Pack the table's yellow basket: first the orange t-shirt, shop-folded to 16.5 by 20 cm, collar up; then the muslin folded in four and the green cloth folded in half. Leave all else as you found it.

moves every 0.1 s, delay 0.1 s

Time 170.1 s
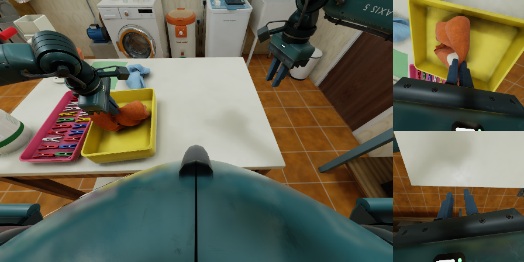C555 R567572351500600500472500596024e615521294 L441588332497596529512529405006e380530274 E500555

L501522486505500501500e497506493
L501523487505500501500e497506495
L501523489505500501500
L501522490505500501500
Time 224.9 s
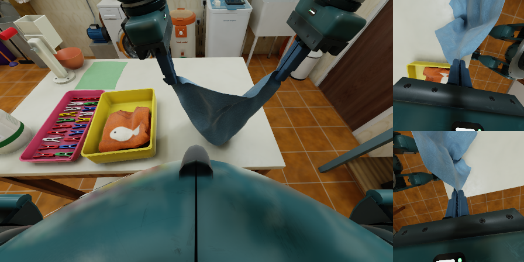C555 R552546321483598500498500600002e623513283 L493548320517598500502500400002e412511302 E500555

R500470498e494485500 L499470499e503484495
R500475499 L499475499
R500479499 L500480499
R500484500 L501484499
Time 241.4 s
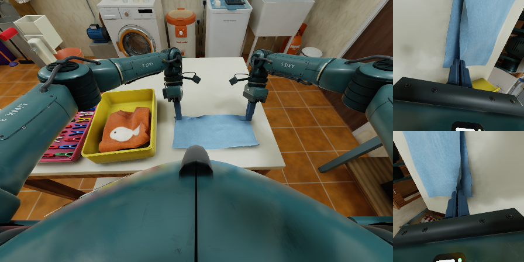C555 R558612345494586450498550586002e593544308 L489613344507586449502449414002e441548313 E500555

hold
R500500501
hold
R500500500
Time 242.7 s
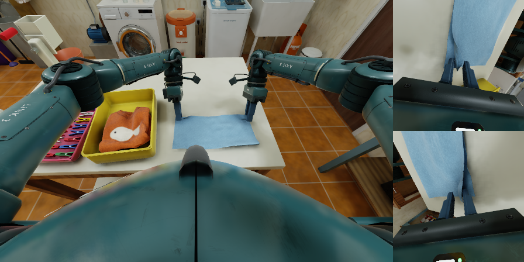C555 R558612346494586449498551586020e592544309 L489614345508585449502448414020e442548313 E500555

R500500501 L499499502
R500499502 L500499503
R500499504 L500499504
R499499505 L500499505
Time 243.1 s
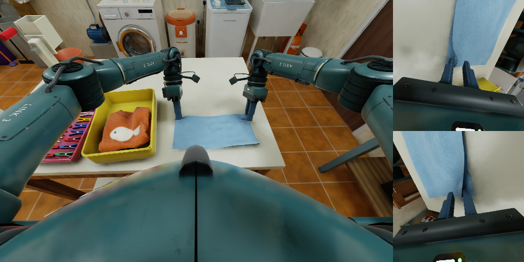C555 R558612346494586449498551586020e592544309 L489613346508585449502448414020e443548313 E500555

R499499507 L500499506
R500499508501500500500 L500499508501500500500
R500500509 L500500510502500500500
R500500510502500500500 L500500511503500500500
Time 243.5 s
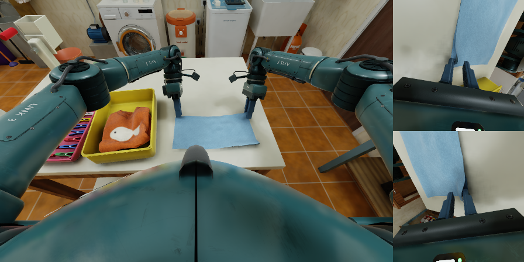C555 R558612349494586449498551586020e589545310 L489613348508585449502448414020e446548314 E500555

R500499510503500500500 L499499511504500500500
R500497511505500500500 L499497511505500500500
R499492511507500500500 L500492510507500500500
R499486511510500500500 L500486509509500501500
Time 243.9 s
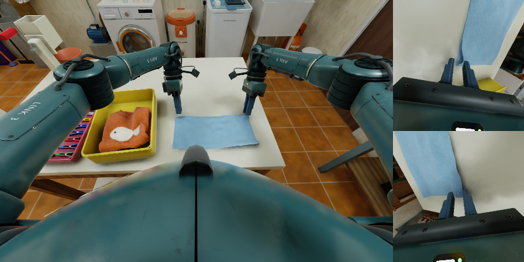C555 R558611354494589454498546589020e587544311 L489612353508589454502454411020e449547314 E500555

R500482508512500500500 L500482507512500501500
R500481504513500500500 L500482503513500501500
R500482501512500501500 L500483500511500500500
R500483501510500501500 L499484500509500500500
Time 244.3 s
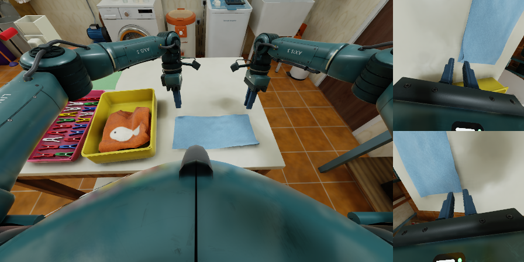C555 R557604356494595470498530595020e594538308 L489605356507595470502470405020e439541314 E500555

R500487501507500500500 L500488500507500500500
R500492500505500500500 L500492500505500500500
R500496500 L500496500
hold
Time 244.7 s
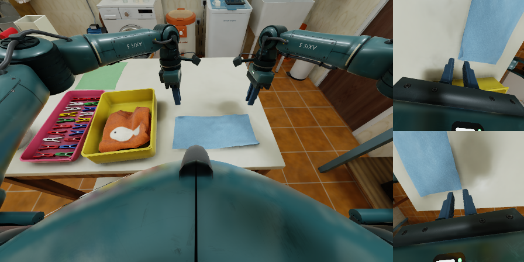C555 R557599356493598479497521598020e601534305 L489600356507598479502479402020e433536313 E500555

hold
hold
R500500499500500500521 L499499500500500500516
R499500499500499500500e500496500 L498497500501501500500
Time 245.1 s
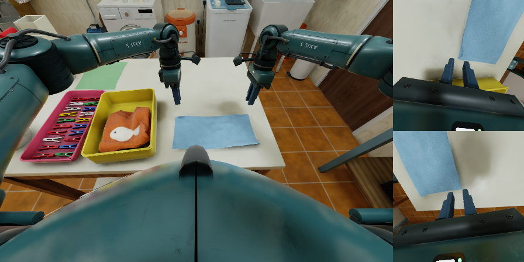C555 R557599356493598479497521598020e601534305 L489600356507597479502479402020e432536313 E500555

R497499499501497500500 L497495501501502500500
R495498499502496500500 L496493502502503500500
R494498498502495501500 L494492502503503501500
R493497497502493501500 L493489502503504501500
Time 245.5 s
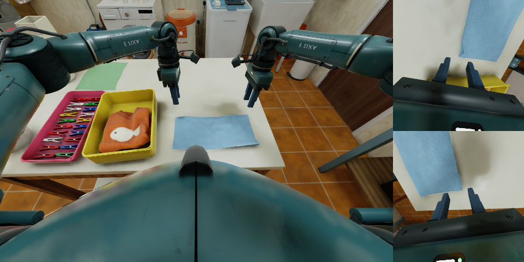C555 R556599356494598481493519598041e601533305 L487598356507598481499481402036e431535313 E500555

R491497496503492501500 L491487502503505501500
R489497496503491501500 L489485503504506500500
R487497495503490501500 L487484503505507501500
R484497495504488501500 L486482503505508501500
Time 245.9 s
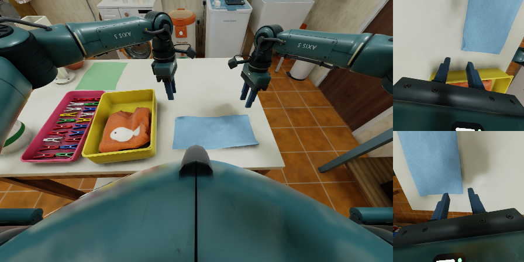C555 R552598354495598484481515597041e601532305 L483593357505599486491486401036e427532312 E500555

R481497493504487501500 L484482503505508501500
R480498493504487501500 L482482504506508501500
R479499493505488501500 L481483504506509501500
R479499492505487501500 L481484504506509501500e485486492
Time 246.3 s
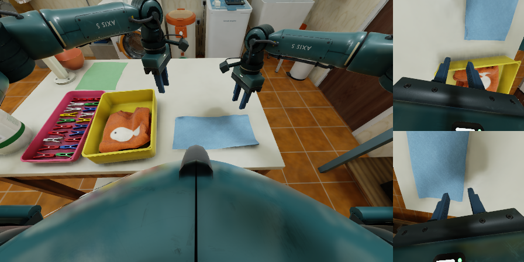C555 R545597352496599489464509593041e600532306 L476585359502600494480495402036e422528310 E500555

R478499491504486500500e492497504 L480486504505509501500e485489492
R476500491503485500500e488497506 L479486504504510501500
R473500491502483499500e483496508 L477486504503512500500
R471502489501482499500 L475487504502512500500
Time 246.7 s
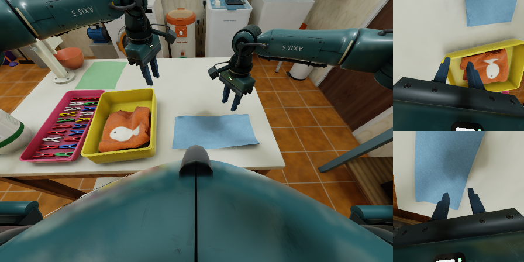C555 R535596348498600493445504583041e597530307 L468578361500600501466501406036e415522307 E500555

R469502489502481499500 L473487504502512501500
R467503488502481499500 L472488504502512501500
R466504488502481499500 L472489504502513500500
R466504488502482499500 L471489505502513500500
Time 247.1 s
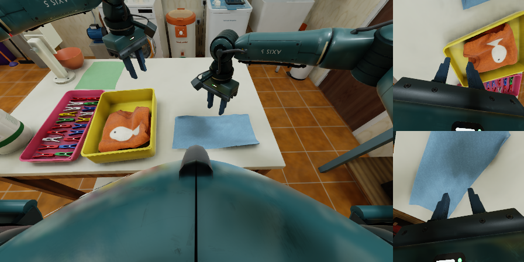C555 R522597343502600496424504565041e588530311 L456573363500600504450503414036e408521303 E500555

R468504489502482499500 L473491504502512501500
R470504490501482499500 L475493503502512501500
R473505491501483499500 L478495503501512501500
R475505492501484499500 L480496503501511501500
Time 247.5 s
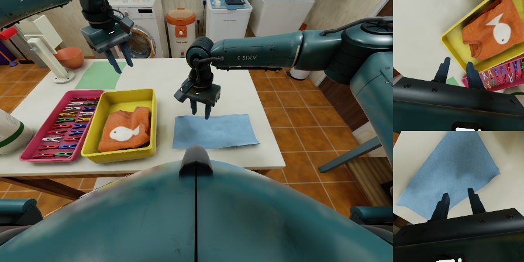C555 R509599339504600498410505543041e577531314 L445569364500600507435505424036e403520299 E500555

R478506493500487499500 L482497503502509501500
R479507493500489499500 L482498503502507500500
R480509494500490499500 L484499503502507500500
R481510494499490500500 L484499502502506501500
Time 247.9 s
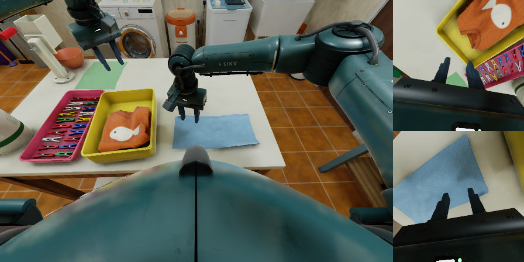C555 R499602336506600500404506526041e568532315 L437568366500600509426506433036e399521296 E500555

R483510495499490500500 L486499502502506501500
R484510495500490499500 L487499502502507501500
R486510496500491499500 L489499502502506501500
R488509497499492500500 L491499501502505501500
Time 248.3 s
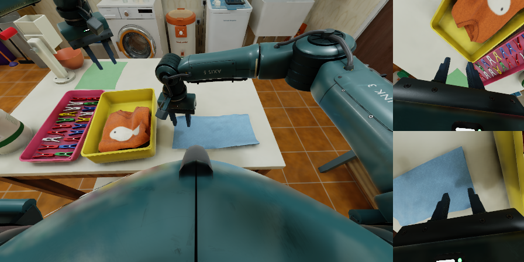C555 R492606334508600500401508511041e560535315 L431568366500599511419506441036e396521294 E500555

R491508497499494500500 L493499501501504500500
R492507497500494500500 L494500501501504500500
R494506499500495500500 L495501500501503500500e498496498
R496505499500496500500 L496500500501503500500e498497498
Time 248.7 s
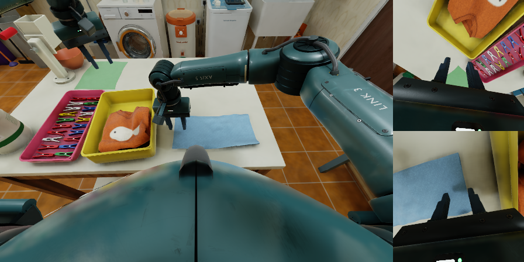C555 R489609333508600500400508502041e555537315 L429567367500599513416507446036e395521292 E500555

R497503500
R498502500500499500500 L499500500500501500500
R499501500500499500500 L499501500
hold
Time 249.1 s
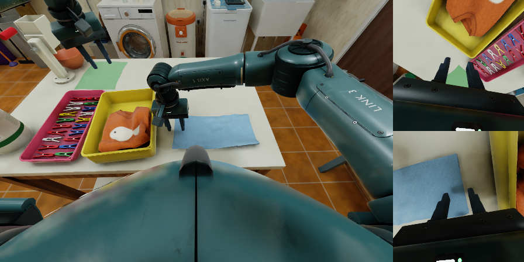C555 R487611333508600500400508499041e554538315 L428567367500599514415507449036e394521292 E500555

hold
hold
R500503500
R500506500
R500508500
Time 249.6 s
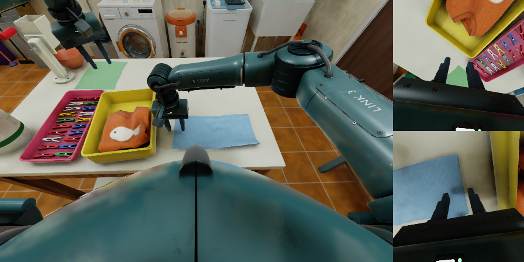C555 R487611333508600500400508498041e554539315 L428568367500599514415507448036e394521292 E500555

R500507500
R500504500
hold
hold
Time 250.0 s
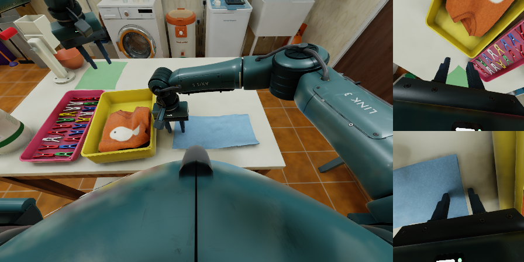C555 R487614333508600500400508498041e553540314 L428568367500599514415507448036e394521292 E500555

R500501500
R500502500
R500504500
R500504500
R501504500
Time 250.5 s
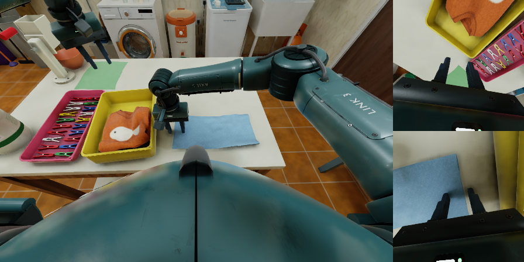C555 R487615333508600500400508498041e553541314 L428568367500599514415507448036e394521292 E500555

R501503500
R501503500
R501504500
hold
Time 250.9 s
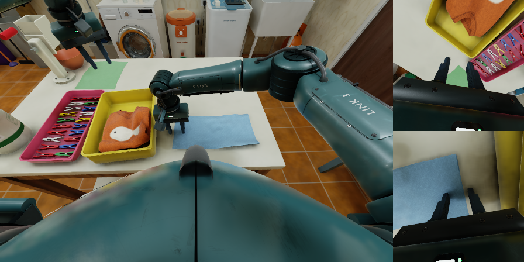C555 R487615333508600500400508498041e553541314 L428567367500599514415507448036e394521292 E500555

hold
hold
R501503500
R501503500500500499500
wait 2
R501503500500500499460
hold
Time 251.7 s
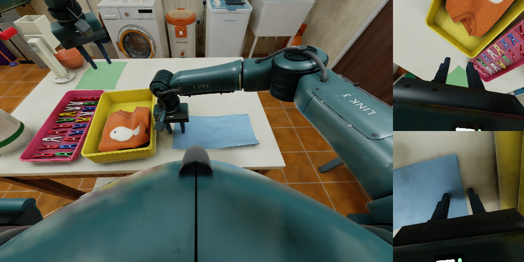C555 R487615333508600500400508498041e553541314 L428568367500599514415507448036e394521292 E500555

hold
hold
hold
R501503500
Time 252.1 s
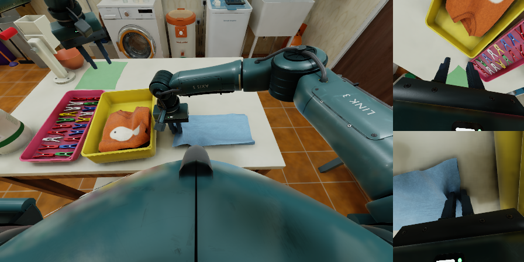C555 R487615333508600501400508498010e553541314 L428567367500599514415507448036e394521292 E500555

hold
hold
R502505500
R501504500
R501504500 L500500501
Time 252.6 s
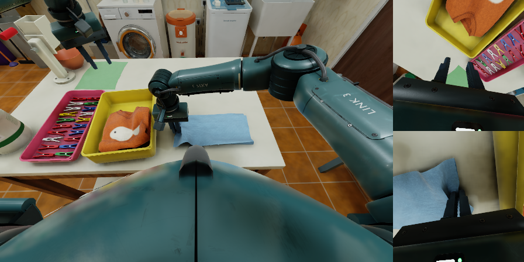C555 R487614333508600501400508498006e553540315 L428567367500599514415507448036e394521292 E500555

hold
R501504499
hold
R500504499
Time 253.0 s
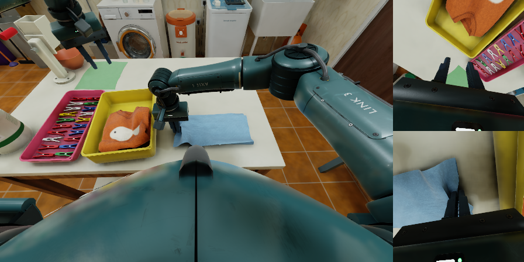C555 R487614333509600501400509498004e553540315 L428567367500599514415507448036e394521292 E500555

R500504499
hold
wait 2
R499505499
hold
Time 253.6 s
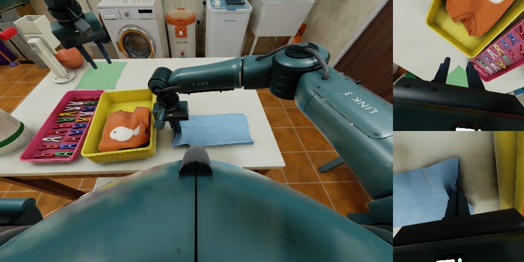C555 R488613333509600501400509498002e553540315 L428567367500599514415507448036e394521292 E500555

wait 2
R500501500
R500501499
R500499499
R501495499
R503490500
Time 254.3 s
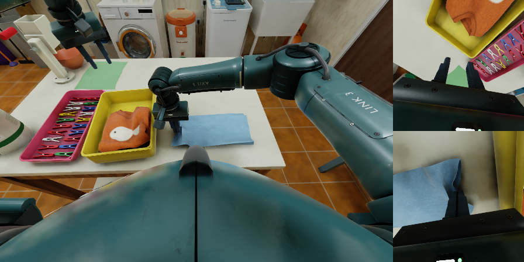C555 R488613333508600500400508498002e553540314 L428567367500599514415507448036e394521292 E500555

R504486501499500499500
R506482501
R507479502500499499500
R511475501500499500500
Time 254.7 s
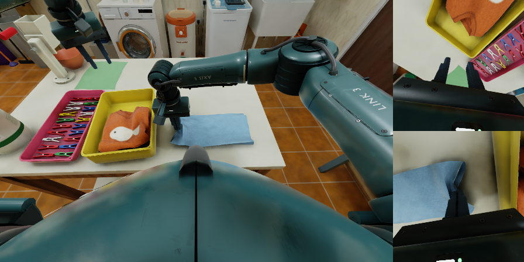C555 R489608333509600500400509498002e555537315 L428567367500599514415507448036e394521292 E500555

R515472501500499501500
R520470502500499502500
R523471502500499502500
R525475502499499503500
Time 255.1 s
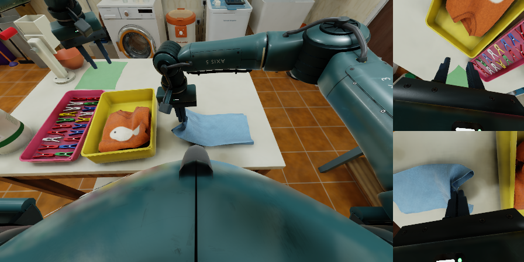C555 R495596333508600500400508497002e563530315 L428567367500599514415507448036e394521292 E500555

R526480502499499504500
R528484502500499505500
R530487502500499506500
R531490502500499507500
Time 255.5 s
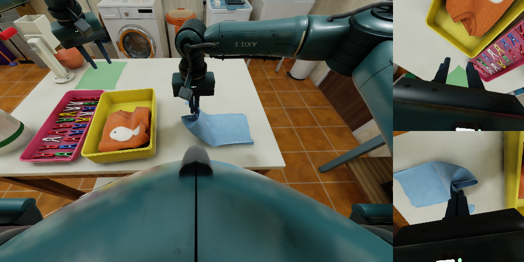C555 R506587334502600500400502495002e577526314 L428567367500599514415507448036e394521292 E500555

R530493502500500508500
R528498502500500507500
R526501502500500506500
R523503502500500506500
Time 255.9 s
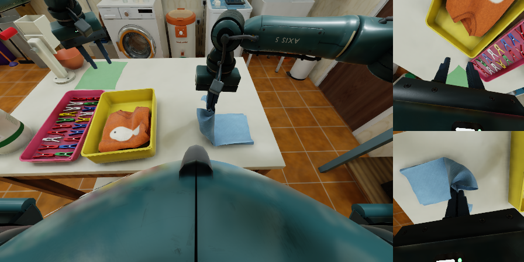C555 R517584334492600500400492495002e594527309 L428567367500599514415507448036e394521292 E500555

R521504501500500505500
R517505501500500505500
R513505501500500504500
R509504501
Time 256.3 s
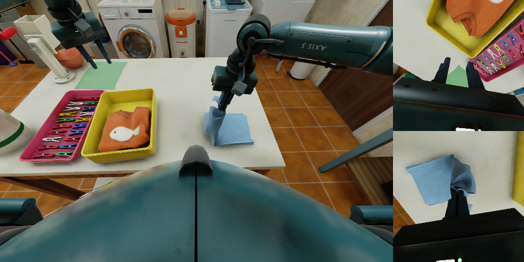C555 R527586335483599499402483494002e604530303 L428567367500599514415507448036e394521292 E500555

R505503500500500501500
R502502500500500501500
hold
hold
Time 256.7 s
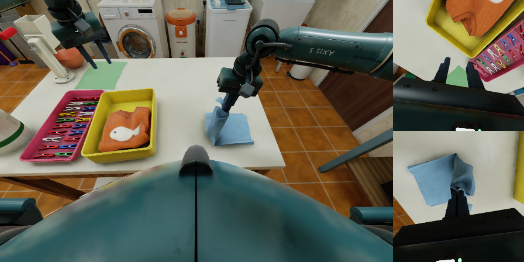C555 R530587335481598499402481494002e607531301 L428567367500599514415507448036e394521292 E500555

hold
hold
R503501500500500501500
R507502500500500502500
R513505500500500504500e513502490
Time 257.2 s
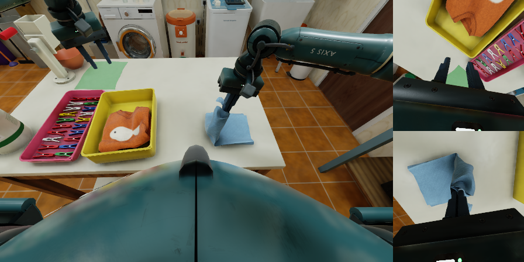C555 R531588335480598499402480494002e608532301 L428567367500599514415507448036e394521292 E500555

R517508500500500506500
R519511500500501507500
R520513500500501507500
R520516501500500508500
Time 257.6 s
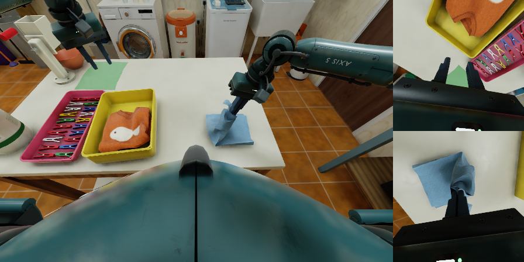C555 R537592335471596499404471495002e615534295 L428568367500599514415507448036e394521292 E500555

R520519501500500509500
R519521501500500509500
R517522501500500508500
R516522501500500507500
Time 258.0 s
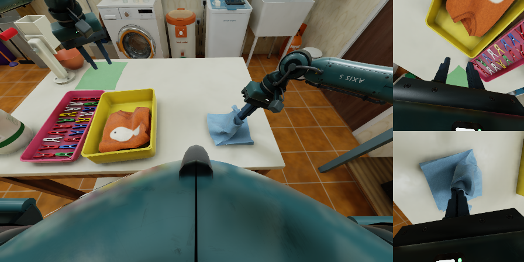C555 R545599335459591499409459495002e622540287 L428568367500599514415507448036e394521292 E500555

R514521501500500505500
R512520501500500504500
R509518501500500504500
R507513500
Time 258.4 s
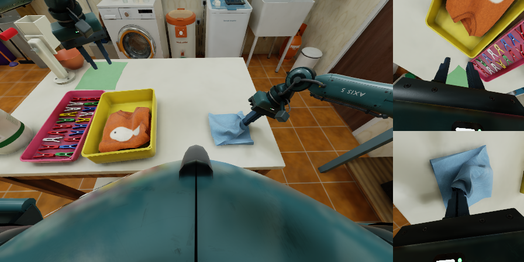C555 R550607336453588499412453495002e626544282 L428568367500599514415507448036e394521292 E500555

R505509500500500502500
hold
hold
hold
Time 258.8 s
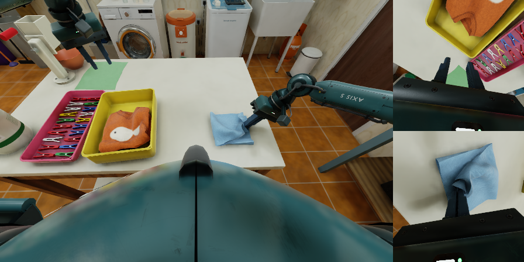C555 R552611336450587498414450495002e626546280 L428568367500599514415507448036e394521292 E500555

hold
R500500500500500500522
hold
hold
R501499500501501500500
